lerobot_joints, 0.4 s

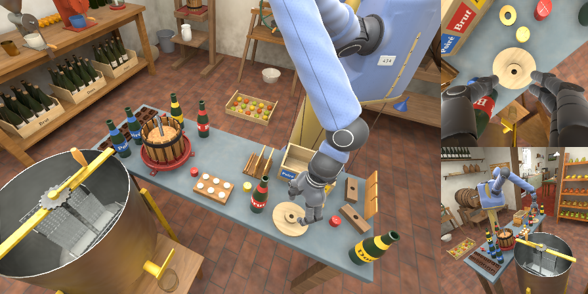R joints -32 127 5 110 -49 19 123, 629 -601 111, -1 0 -100, 99 10 -1, 62, tips 0 -43 177, 15 41 178, -15 41 178. Torso joints 608. Base. Camera 919 -941 824, -65 12 -75, 18 98 1
{"j1.pos": -32.3, "j2.pos": 127.4, "j3.pos": 4.6, "j4.pos": 110.0, "j5.pos": -49.3, "j6.pos": 18.8, "j7.pos": 123.4, "grip.pos": 41, "thumb_x.pos": 0.0, "thumb_y.pos": -43.1, "thumb_z.pos": 176.8, "index_x.pos": 15.2, "index_y.pos": 41.1, "index_z.pos": 178.3, "middle_x.pos": -15.2, "middle_y.pos": 41.2, "middle_z.pos": 178.0, "t1.pos": 608.0, "forward.pos": 0.0, "left.pos": 0.0, "turn_left.pos": 0.0}

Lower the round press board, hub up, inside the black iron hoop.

{"j1.pos": -37.6, "j2.pos": 126.2, "j3.pos": 5.5, "j4.pos": 109.4, "j5.pos": -46.2, "j6.pos": 14.9, "j7.pos": 123.7, "grip.pos": 41, "thumb_x.pos": 0.0, "thumb_y.pos": -43.4, "thumb_z.pos": 176.8, "index_x.pos": 15.2, "index_y.pos": 41.5, "index_z.pos": 178.3, "middle_x.pos": -15.2, "middle_y.pos": 41.6, "middle_z.pos": 178.0, "t1.pos": 608.8, "forward.pos": 0.0, "left.pos": 0.1, "turn_left.pos": 0.0}
